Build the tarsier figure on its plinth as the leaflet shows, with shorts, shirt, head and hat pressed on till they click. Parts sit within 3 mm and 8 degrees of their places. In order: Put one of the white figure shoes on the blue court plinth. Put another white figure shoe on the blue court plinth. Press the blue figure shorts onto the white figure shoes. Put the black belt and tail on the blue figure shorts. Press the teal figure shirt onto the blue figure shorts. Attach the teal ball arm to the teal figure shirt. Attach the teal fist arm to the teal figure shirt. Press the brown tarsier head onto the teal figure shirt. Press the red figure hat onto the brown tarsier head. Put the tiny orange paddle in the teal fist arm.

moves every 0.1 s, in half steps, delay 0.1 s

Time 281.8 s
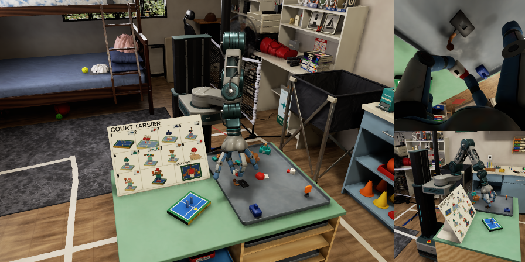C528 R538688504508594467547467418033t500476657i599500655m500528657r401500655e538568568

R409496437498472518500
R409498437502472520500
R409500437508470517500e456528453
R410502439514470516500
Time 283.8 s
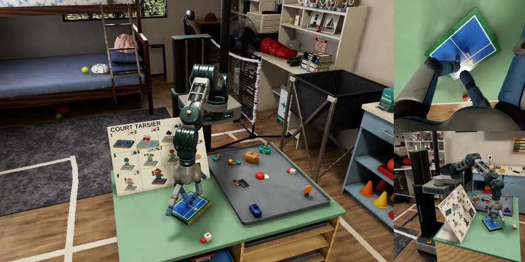C528 R492693474500600500585500447004t500490657i624500638m500513657r376500638e509592534

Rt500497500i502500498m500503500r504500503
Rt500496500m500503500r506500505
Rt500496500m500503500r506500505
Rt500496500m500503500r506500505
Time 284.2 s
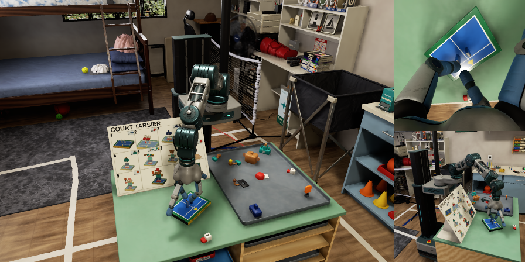C528 R492693474500600500585500447007t500488657i626500636m500514657r381500642e509592534

Rt500496500m500503500r506500505
Ri499500500r506500504
Rt500496500m500503500r506500504
Rt500496499i499500501m500503500r506500504
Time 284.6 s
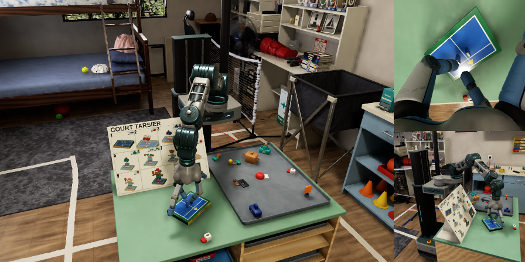C528 R492693474500600500585500447014t500484657i624500638m500517657r388500647e509592534

Rt500496499r506500504
Rt500496499m500503500r506500504
Rt500496499m500503500r507500504
Rt500496499r507500504
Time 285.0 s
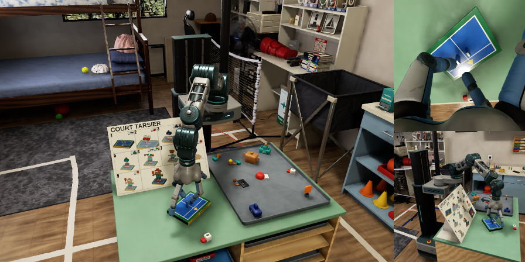C528 R492693474500600500585500447022t500479656i625500637m500520657r395500652e509592534

Rt500495500m500503500r507500504
R500498500t500494501r507500503
R503484496492508501500t500493501m500503500r507500503
R507468491480520500500t500493501r507500503
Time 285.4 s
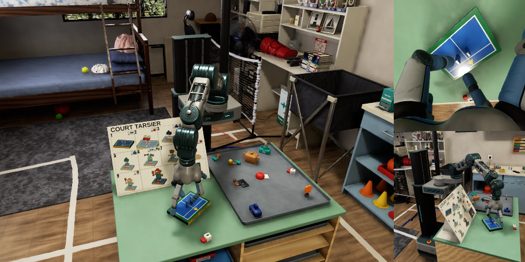C528 R492692473500600498584499445032t500472656i625500637m500523657r403500656e510591535

R512466486472536500500t500493501m500503500r507500503
R516472482469552496500t500493501r507500503
R515480478472560489500m500503500r507500503
R515484478476562485500r507500502
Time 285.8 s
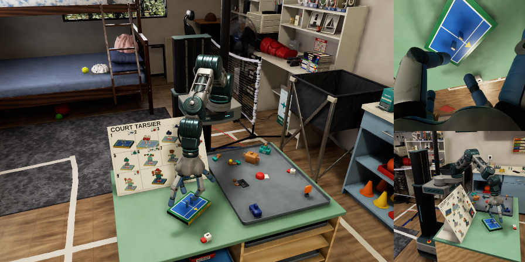C528 R495686469498597477560483422043t500464658i625500637m500526657r411500659e514584542

R513488478480564484500m500503500r507500502
R515490478486564482500r507500502
R515492476491564479500m500503500r507500502
R515494476495564476500m500503500r507500502
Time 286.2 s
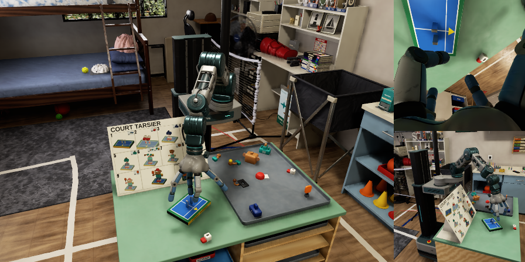C528 R498683464497595467514468406047t500463658i625500637m500529657r419500662e517583543

R515494476497564476500m500503500r507500502
R515496476497564476500m500503500r507500502
R515498476497564476500m500504500r507500501
R515500476497564476500m500504500r507500501
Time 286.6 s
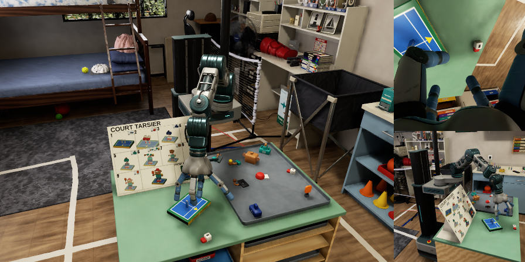C528 R501683458498594467463468413051t500463658i625500637m500533657r427500664e518586541

R513500476497564474500m500504500r507500501
R515502476497564474500r507500501
R513504476495564474500r507500501
R515508476495564474500r507500501e507520493
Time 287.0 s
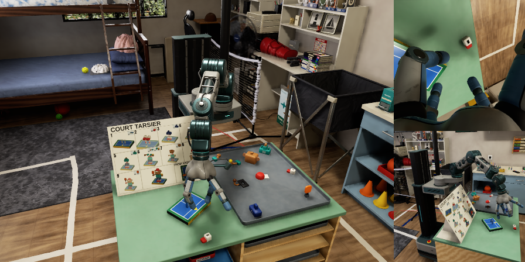C528 R505683453499594465422477442054t500463658i625500637m500536657r434500665e518589538

R515512474493564475500r507500501e509526489
R517518474493562475500r507500500e509524491
R515528478494546481500r507500500
R510534485494528487500r507500500
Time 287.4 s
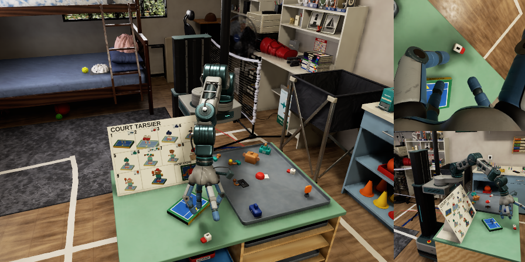C528 R508687447500592461402491481054t500463658i625500637m500537657r442500665e520594536

R505526491495514495500r507500500
Rr507500500
Rr507500500
Rr507500500
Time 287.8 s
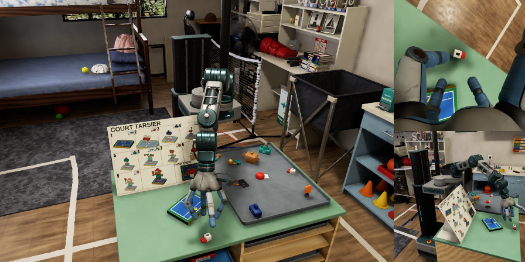C528 R509690446499591459401494487054t500463658i625500637m500537657r450500665e520596535

Rr497500499
Rr507500499
Rr507500499
Rr507500499
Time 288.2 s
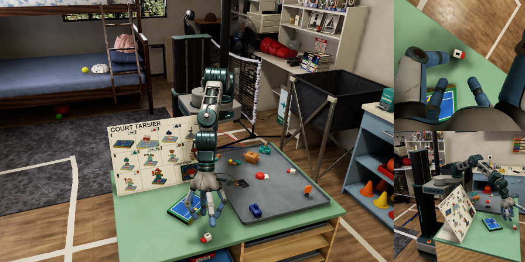C528 R509690446499591459401493487054t500463658i625500637m500537657r456500665e520596535

Rr507500499
Rr507500499
Rr507500499
Rr507500499
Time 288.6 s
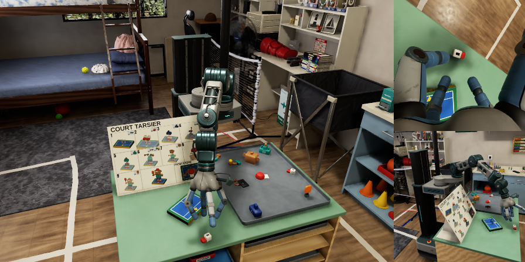C528 R509690446499591459401493487054t500463658i625500637m500537657r463500664e520596535

Rr507500498
Rr507500498
Rr507500498
Rr507500498
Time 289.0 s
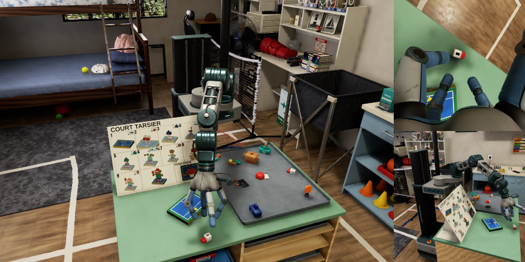C528 R509690446499591459401493487054t500463658i625500637m500537657r471500662e520596535

Rr507500498
Rr507500498
Rr507500498
Rr507500497
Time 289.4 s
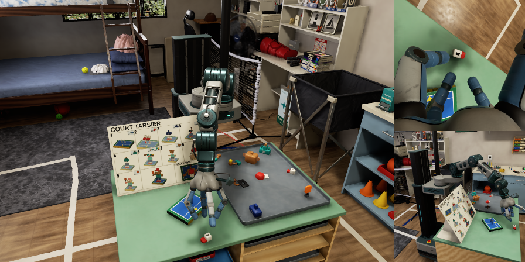C528 R509690446499591459401493487054t500463658i625500637m500537657r479500659e520596535

Rr507500497
Rr507500497
Rr506500497
Rr506500497
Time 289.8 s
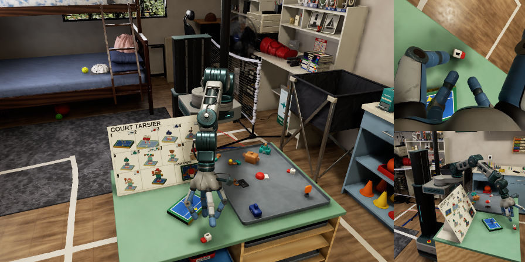C528 R509690446499591459401493487054t500463658i625500637m500537657r487500656e520596535

Rr506500497
Rr506500497
Rr506500497
Rr506500496
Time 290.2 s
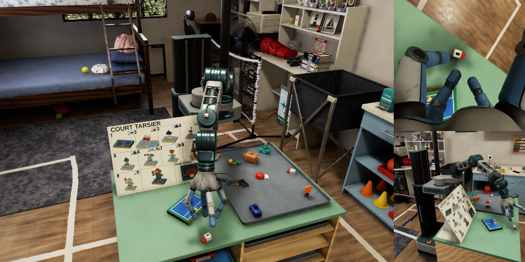C528 R509690446499591459401493487054t500463658i625500637m500537657r493500653e520596535

Rr506500496
Rr506500496
Rr506500496
Rr506500496
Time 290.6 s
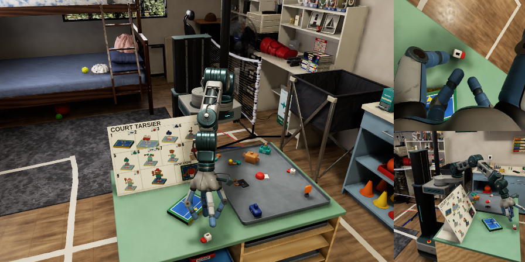C528 R509690446499591459401493487054t500463658i625500637m500537657r500500648e520596535

Rr506500496
Rr505500496
Rr505500496
Rr505500496
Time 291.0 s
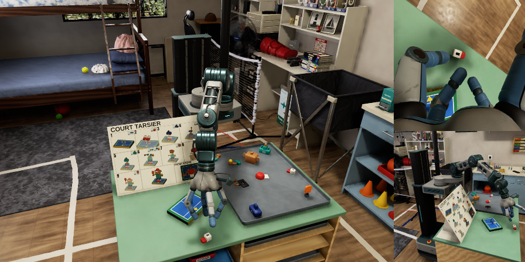C528 R509690446499591459401493487054t500463658i625500637m500537657r506500644e520596535

Rr505500495
Rr505500495
Rr505500495
Rr505500495
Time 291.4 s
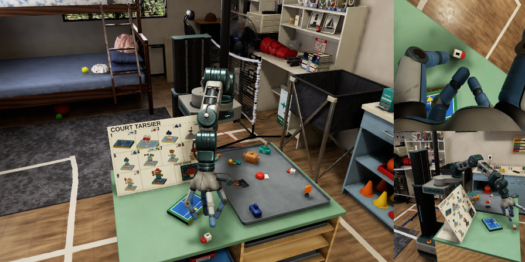C528 R509690446499591459401493487054t500463658i625500637m500537657r512500638e520596535

Rr505500495
Rr505500495
Rr504500495
Rr504500495
